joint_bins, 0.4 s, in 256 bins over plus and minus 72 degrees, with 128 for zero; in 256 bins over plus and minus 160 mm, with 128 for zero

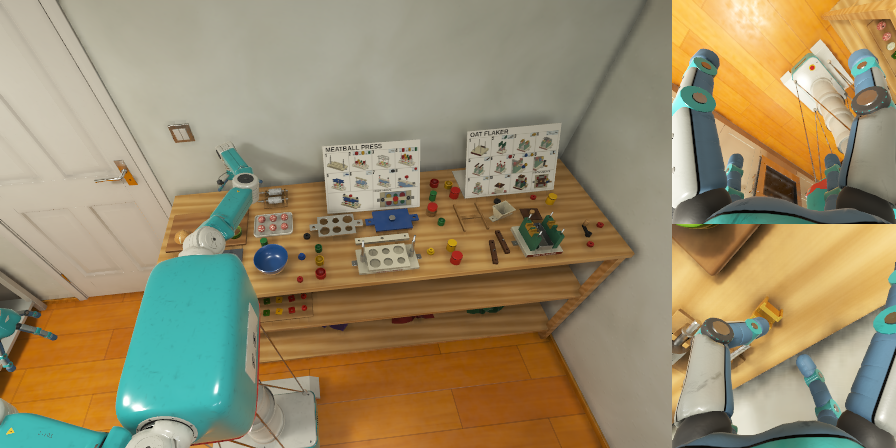R joints -40 70 45 50 75 -88 22, 7 -843 66, -5 0 -100, 9 -100 -1, 39, tips 0 -27 123, 96 0 108, 0 26 123, -96 0 108. L joints 111 13 -71 55 -75 99 -23, 467 -56 318, 0 0 -100, 0 -100 0, 126, tips 0 73 123, 73 0 123, 0 -73 123, -73 0 123. Torso joints 498. Base. Camera -349 418 1211, -4 -65 -76, -99 10 -4

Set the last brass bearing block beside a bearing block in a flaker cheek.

126 124 119 141 120 131 135 80 128 128 128 128 128 128 128 128 128 128 128 128 128 128 128 128 128 128 128 255 128 128 128 128 128 128 128 128 128 128 128 128 128 128 128 128
